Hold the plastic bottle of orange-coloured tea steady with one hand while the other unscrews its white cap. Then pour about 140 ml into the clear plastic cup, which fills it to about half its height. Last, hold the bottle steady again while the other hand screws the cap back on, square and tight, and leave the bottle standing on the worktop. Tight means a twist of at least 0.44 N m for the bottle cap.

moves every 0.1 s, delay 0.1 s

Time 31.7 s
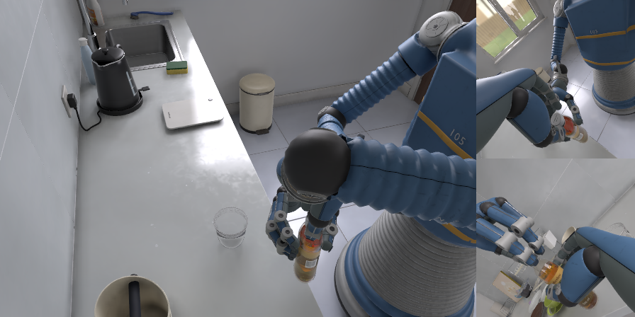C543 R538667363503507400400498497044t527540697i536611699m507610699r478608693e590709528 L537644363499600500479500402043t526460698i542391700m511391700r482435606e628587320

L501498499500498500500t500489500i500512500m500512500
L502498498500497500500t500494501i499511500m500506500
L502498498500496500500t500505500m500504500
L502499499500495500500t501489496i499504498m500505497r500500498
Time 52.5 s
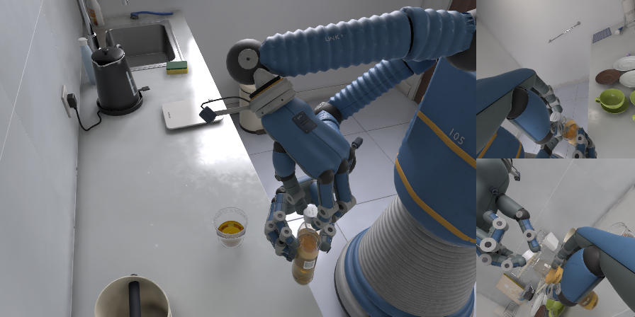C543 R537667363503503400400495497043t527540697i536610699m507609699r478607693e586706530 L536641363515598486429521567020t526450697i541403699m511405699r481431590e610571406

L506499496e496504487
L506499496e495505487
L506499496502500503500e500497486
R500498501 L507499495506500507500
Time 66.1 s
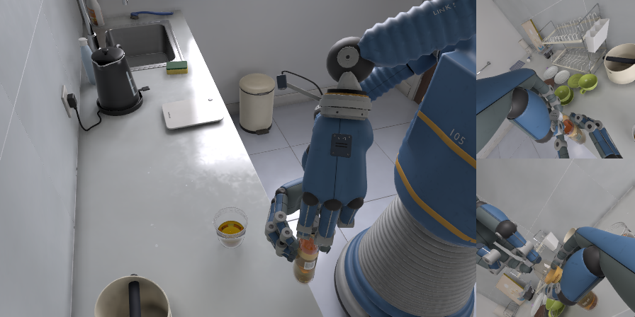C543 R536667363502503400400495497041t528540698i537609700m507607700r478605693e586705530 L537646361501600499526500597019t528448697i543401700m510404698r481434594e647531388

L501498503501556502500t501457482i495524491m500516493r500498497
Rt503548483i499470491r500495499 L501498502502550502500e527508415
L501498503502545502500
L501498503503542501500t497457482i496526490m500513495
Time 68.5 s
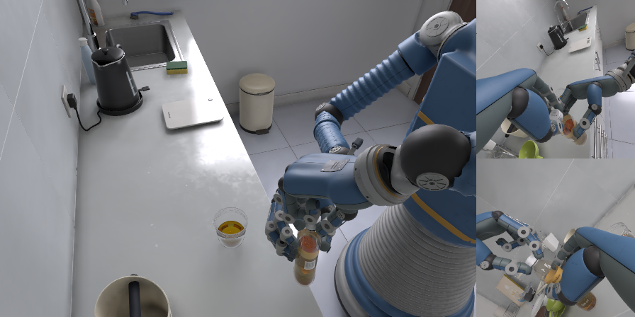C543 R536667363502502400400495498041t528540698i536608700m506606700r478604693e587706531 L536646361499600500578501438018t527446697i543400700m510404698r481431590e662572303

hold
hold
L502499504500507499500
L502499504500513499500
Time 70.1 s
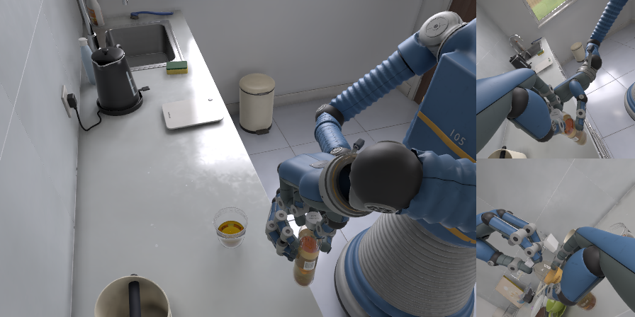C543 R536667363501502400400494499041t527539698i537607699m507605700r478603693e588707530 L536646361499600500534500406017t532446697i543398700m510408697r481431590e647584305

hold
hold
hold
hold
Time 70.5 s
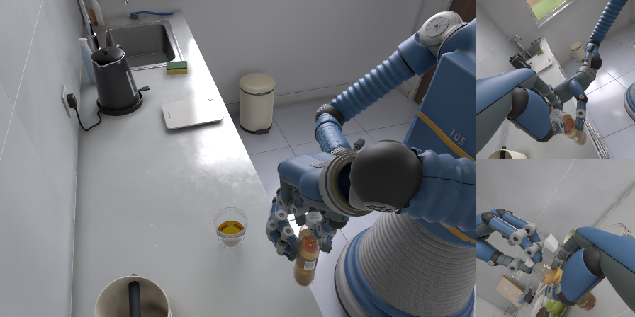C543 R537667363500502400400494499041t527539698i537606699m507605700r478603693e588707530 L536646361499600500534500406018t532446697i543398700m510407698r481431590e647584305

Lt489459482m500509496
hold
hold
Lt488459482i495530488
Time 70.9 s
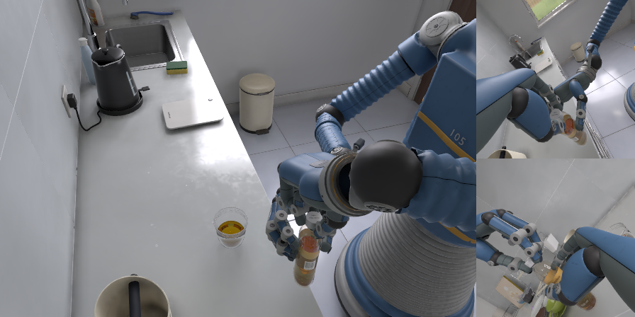C543 R536667363501502400400494499041t527539698i537606699m507605700r478603693e588707530 L536646361499600500534500406017t532446697i543398700m510407698r481431590e647584306

hold
hold
hold
L503499504500509499500t487459483
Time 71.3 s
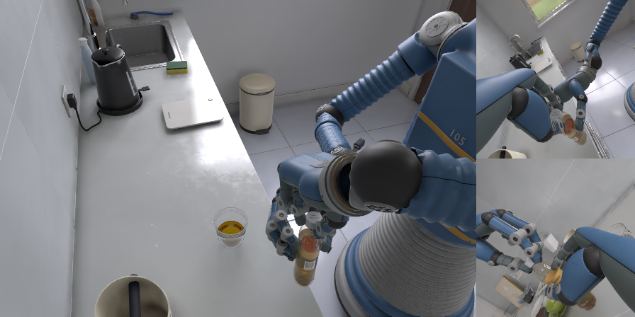C543 R536667363500502400400494499041t527539698i537606699m507605699r478603693e588707530 L536646361499600500534500406017t531446697i543398700m510407698r481431590e647584305

L503499504500513499500
L502499504500513499500
hold
L503498504
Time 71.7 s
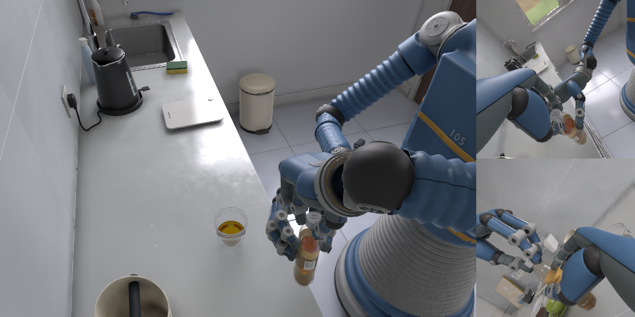C543 R536667363500503400400494500041t527539698i537606699m507605699r478603693e588707530 L536646361498600500526500403018t529447698i543399700m510407698r481431590e644585307

hold
Lt488459482i494529489m501509497
hold
hold
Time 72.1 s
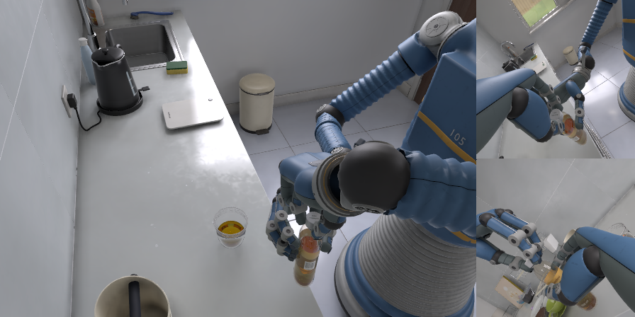C543 R537667363500502400400494500041t527539698i537606699m507605699r478603693e588707530 L536646361499600500524500403018t529447698i543399700m510407698r481431590e643585307

hold
hold
hold
hold
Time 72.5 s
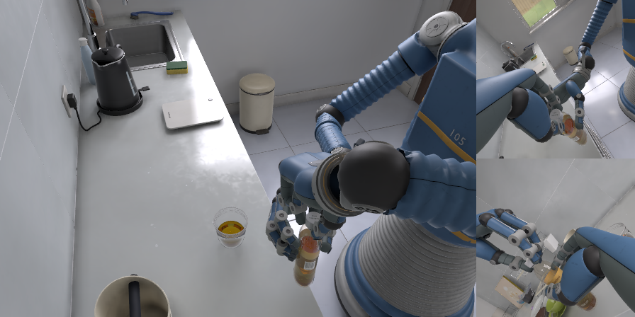C543 R536667363500502400400495500041t527539698i537606699m507605699r478603693e588707530 L536646361499600500524500403018t529447697i542399700m510407698r481431590e643585307

Lt487459482m501508497
hold
Lt490464486i496526491m501507498
L503498504500500499500t494485495i498511497m500503499
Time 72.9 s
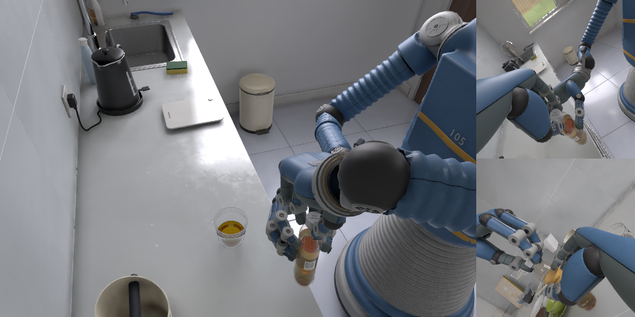C543 R536667363500502400400495500041t527539698i537606699m507605699r478603693e588707530 L536646361499600500524500403018t528447697i542399700m510407698r481431590e643585307

L503498504500496499500t500501500i500499500m500499500
Rm501484495r500495499 L503499504500493499500t500502500i500498500m500498500
L503499504500491499500t499502500i500497500m500496500
L502499503500491499500t499503499i500497499m500495500
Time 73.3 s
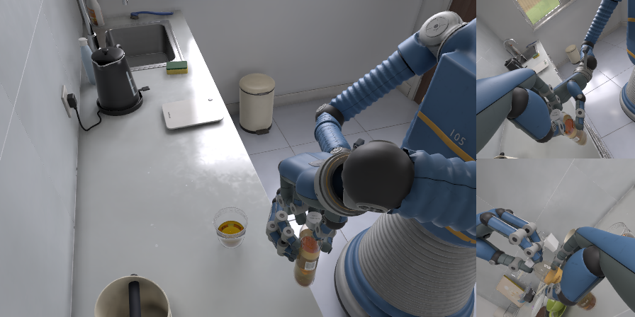C543 R537667362501502400400495498041t527539698i537606699m507605700r478603694e587707530 L536646361499600500529500404022t530450698i543396701m510407698r481431590e645584307

L502499503500491499500t498510500i500492500m501486501r500502506
L502498502501492500500t498519500i499485500m501475501r500502508
L502497502500493500500t498522500i499482500m501476501r500502509
L502494501t499514500i500489499m500486500r500501509
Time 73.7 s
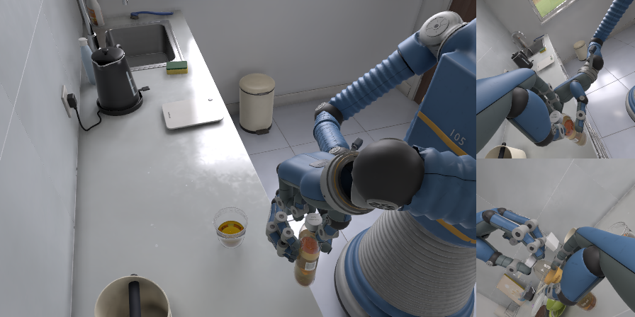C543 R537667362503503400400495497041t527539698i537607700m507605700r478603694e586706531 L536646361500600500539500408047t528461698i542387700m511390699r482433595e648582305

L502488502500498500500m500496500r500502508
L501480502t500501500r500501505
L501473502t500499500
L501470502t500499500r500500501e492496508
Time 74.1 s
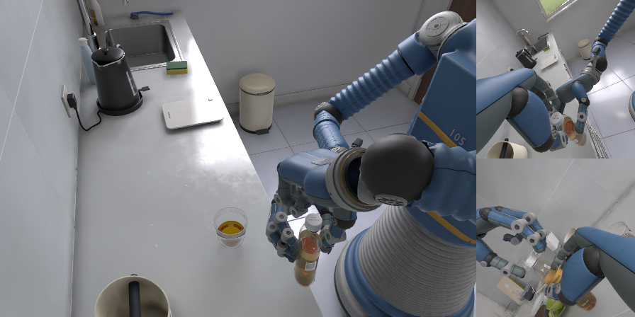C543 R537667362503503400400495497041t527539698i537607700m507605700r478603694e586706531 L537643361500600500543500410073t527475698i542376699m511376699r482436606e649581305

L501471502
L501476502
L501481502
L501487502
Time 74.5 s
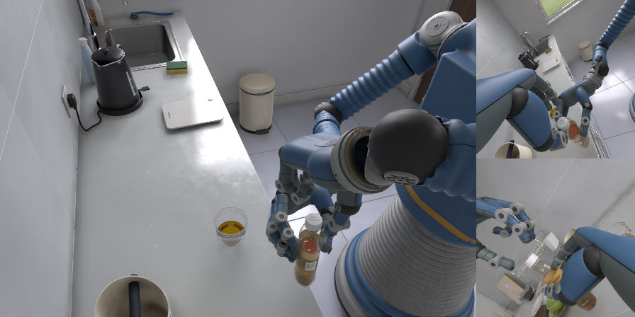C543 R537667362503503400400495497041t527539698i537607700m507605700r478603694e586706531 L537634361500600500543500410072t527474698i542376699m511376699r482436606e649578307

hold
hold
hold
hold
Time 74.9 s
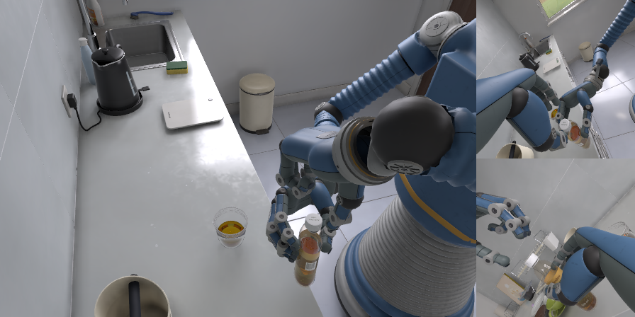C543 R537667362503503400400495497041t527539698i537607700m507605700r478603694e586706531 L537631361500600500543500410072t527474698i542376699m511376699r482436606e649576308

hold
hold
L501498502
hold
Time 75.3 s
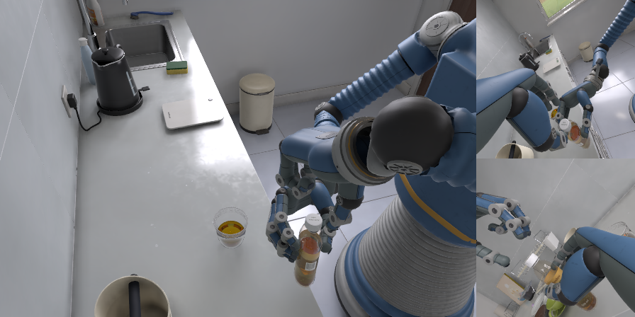C543 R537667362503503400400495497041t527539698i537607700m507605700r478603694e586706531 L537631361500600500543500410072t527474698i542376699m511376699r482436606e649576308

hold
R494494503 L503495500
R486489504500499500500 L505491497
R473481507500498500500 L508486492
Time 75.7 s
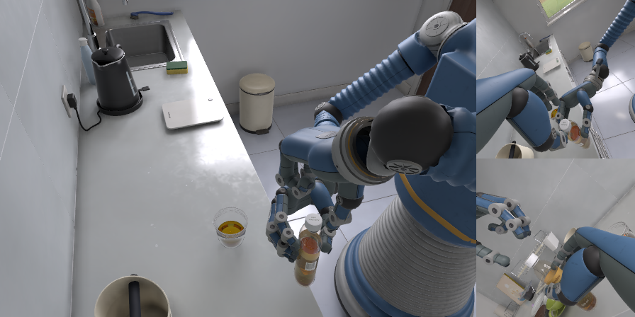C543 R536667362503503400400495497041t528539698i537607700m507605700r478603694e586706531 L537631361500600500543500410072t527474698i542376699m511376699r482436606e649576308

R463476509e472467509 L509482488
R452470512501497501500e467459511 L511478485
R445468513501497501500e464451512 L512475484
R439469515501496501500e463445513 L513476484
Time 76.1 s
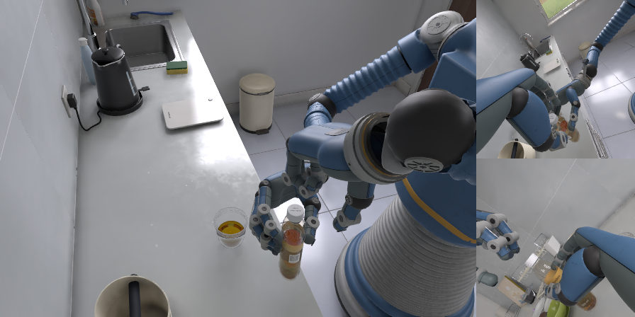C543 R525661364505503400400495494041t528539698i537607700m507605700r478603694e578696533 L539626357500600500543500410072t527474698i542376699m511376699r482436606e652575307

R436474516501497500500e465441512 L512479487
R434479517501497500500 L509484490
R433484517501498500500 L507487493
R431489518501498500500
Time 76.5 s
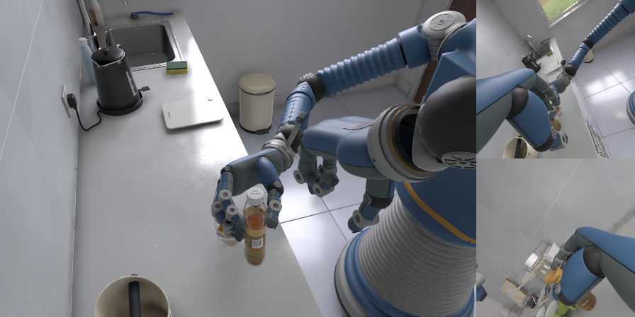C543 R504652368512503401401494488041t528539698i537607700m507605700r478603694e566677538 L543618352499600500543501410072t527474698i542376699m511376699r482436606e655573305

R431493518502498500500
R430497518502499500500
R432500518502499501500
R436508516502500500500
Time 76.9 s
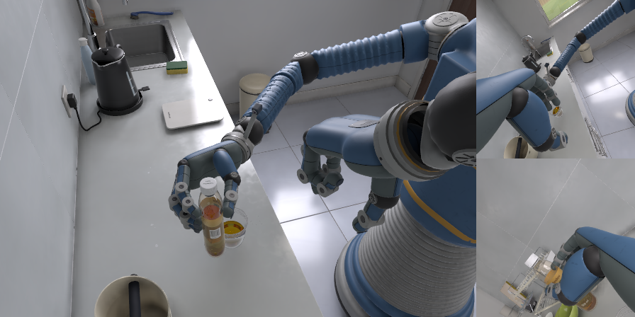C543 R481650372518503402402494482041t528539698i537607700m507605700r478603694e557656537 L544617351500600500543500410072t527474698i542376699m511376699r482436606e656573305

R444516515503500500500
R460527511
R476535508
R490539504
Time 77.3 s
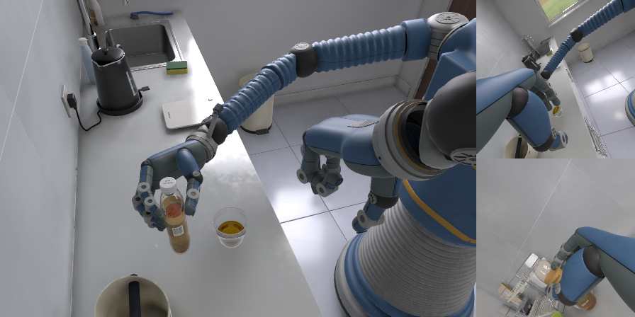C543 R461656377523504403403493477041t528539698i537607700m507605700r478603694e555644525 L544617351500600500543500410072t527474698i542376699m511376699r482436606e656573306

R498539502
R501535502
R501530502500502500500
R502524502 L501498502
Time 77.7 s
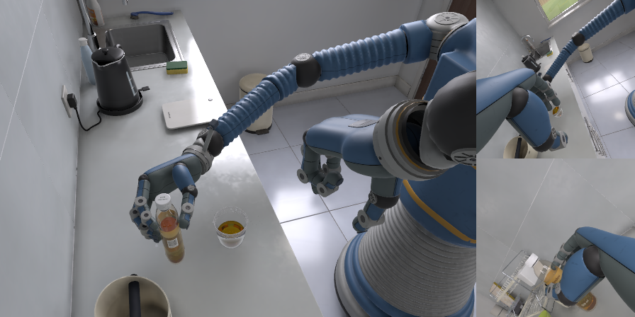C543 R458670377521505402402494479041t528539698i537607700m507605700r478603694e556652520 L544617351500600500543500410072t527474698i542376699m511376699r482436606e656573305

R502520501
R502514502
R502509502
hold
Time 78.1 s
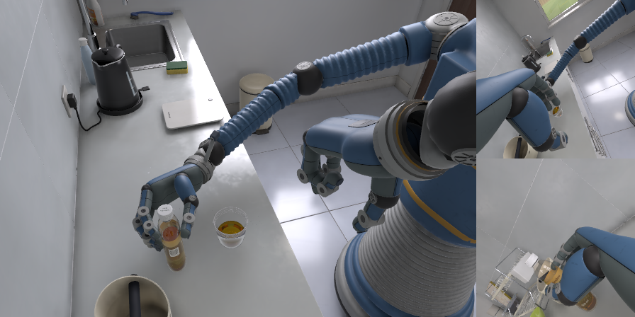C543 R458679377520505402402493480041t528539698i537607700m507605700r478603694e558657517 L544617351500600500543500410072t527474698i542376699m511376699r482436606e656573305

hold
hold
R502499502
hold
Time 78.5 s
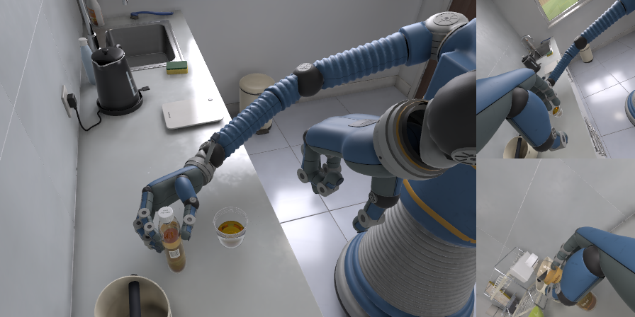C543 R458680377520505402402493480041t528539698i537607700m507605700r478603694e558658517 L544617351500600500543500410072t527474698i542376699m511376699r482436606e656573306

hold
hold
hold
hold
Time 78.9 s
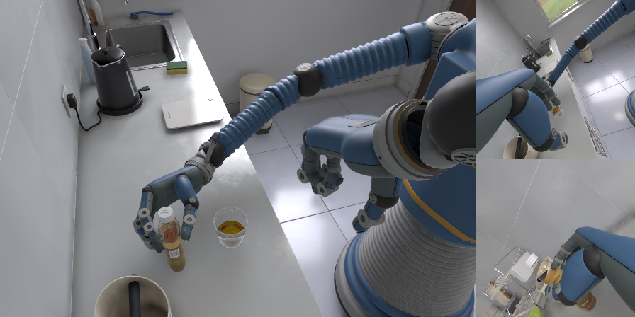C543 R458680377520505402402493480041t528539698i537607700m507605700r478603694e558658517 L544617351500600500543500410072t527474698i542376699m511376699r482436606e656573306

hold
hold
hold
hold
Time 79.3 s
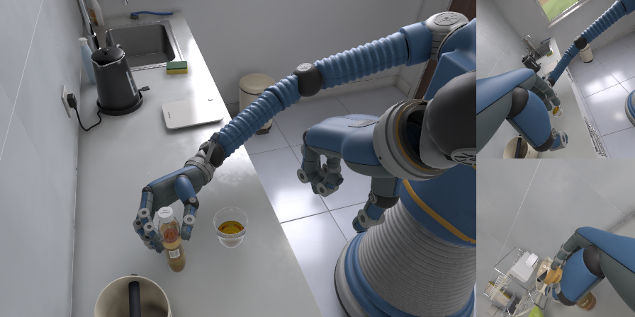C543 R458680377520505402402493480041t528539698i537607700m507605700r478603694e558658517 L544617351500600500543500410072t527474698i542376699m511376699r482436606e656573306

hold
hold
hold
R503500502t504551482m501483494r500494498
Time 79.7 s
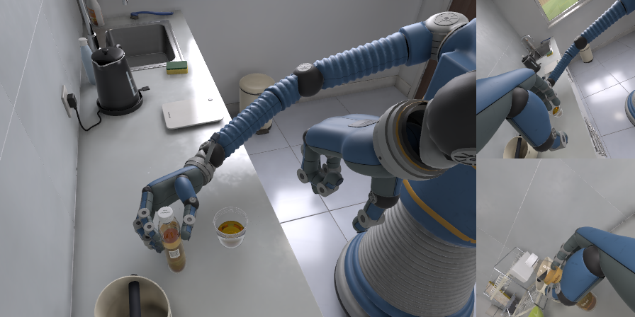C543 R458680377520505402402493480041t528539698i537607700m507605700r478603694e558658517 L544617351500600500543500410072t527474698i542376699m511376699r482436606e656573306

Rt502540488i500480495m500491496r500501500
Rt499506499i500506501m500513500r500520502
Rt498474500i500527501m500530500r500530502
Rt498465500i500528500r500535499
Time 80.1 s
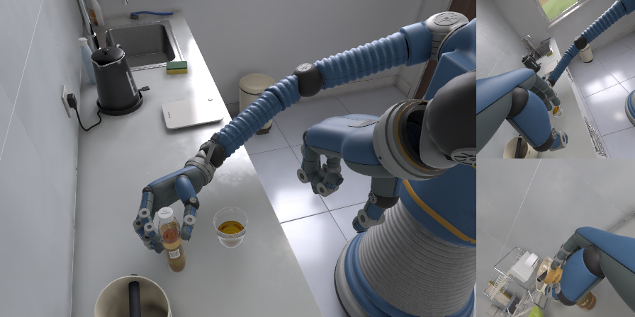C543 R458680377520505402402493480043t528540698i537610701m507609700r478609694e558658517 L544617351500600500543500410072t527474698i542376699m511376699r482436606e656573306

Rt499466499i500529498m500525499r500523498
Rt500486499i500514498m500513499
Rt500497499i500505499 L502498501
Rt500501500
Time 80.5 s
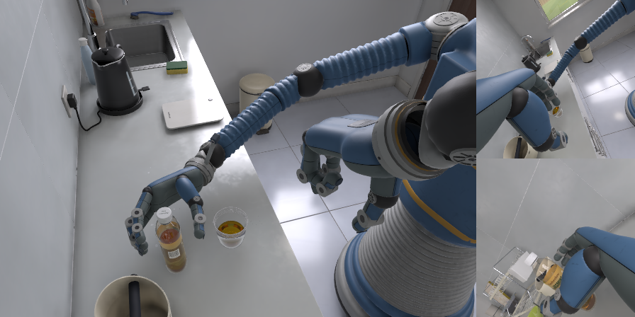C543 R458680377520505402402494480113t526505698i537644699m507642700r478644694e558658517 L544617351500600500543500410072t527474698i542376699m511376699r482436606e656573306

hold
hold
hold
hold
